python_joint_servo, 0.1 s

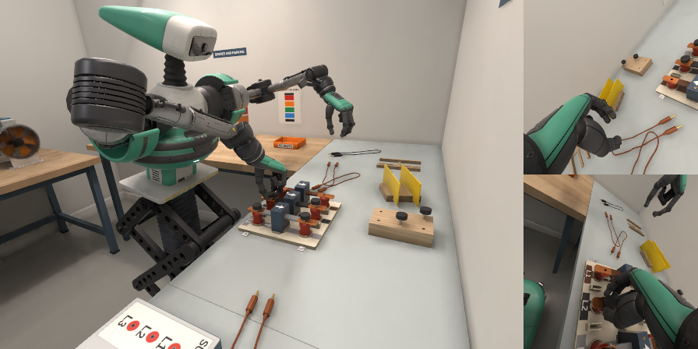R joints 121 35 -118 134 64 -39 47, 341 33 867, -1 -2 -100, 43 90 -2, 18, tips 12 30 124, 24 63 125, 6 64 125, -10 40 65, -21 39 59. L joints 112 93 -88 122 90 -65 11, 462 332 992, 0 0 -100, -94 34 0, 32, tips 15 -24 125, 23 -70 125, 6 -70 125, -10 -40 66, -22 -39 59. Torso joints 199. Base. Camera 701 -630 1216, -47 81 -36, 88 48 -6
right.servo_j([2.106, 0.617, -2.051, 2.336, 1.122, -0.681, 0.812])
right.gripper.move(0.018)
right.move_thumb(0.012, 0.030, 0.124)
right.move_index(0.024, 0.063, 0.125)
right.move_middle(0.006, 0.064, 0.125)
right.move_ring(-0.010, 0.040, 0.065)
right.move_little(-0.021, 0.039, 0.059)
left.servo_j([1.954, 1.620, -1.536, 2.125, 1.574, -1.143, 0.186])
left.gripper.move(0.032)
left.move_thumb(0.015, -0.024, 0.125)
left.move_index(0.023, -0.070, 0.125)
left.move_middle(0.006, -0.070, 0.125)
left.move_ring(-0.010, -0.040, 0.066)
left.move_little(-0.022, -0.039, 0.059)
torso.move(0.199)
base.move(0.000, 0.000, 0.000)

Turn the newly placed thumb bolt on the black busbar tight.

right.servo_j([1.994, 0.560, -1.934, 2.407, 0.878, -1.065, 1.381])
right.gripper.move(0.001)
right.move_thumb(0.021, 0.073, 0.101)
right.move_index(0.021, 0.041, 0.116)
right.move_middle(0.005, 0.041, 0.113)
right.move_ring(-0.010, 0.040, 0.062)
right.move_little(-0.020, 0.039, 0.056)
left.servo_j([1.957, 1.623, -1.533, 2.127, 1.578, -1.146, 0.184])
left.gripper.move(0.031)
left.move_index(0.023, -0.070, 0.126)
left.move_little(-0.021, -0.039, 0.059)
torso.move(0.198)
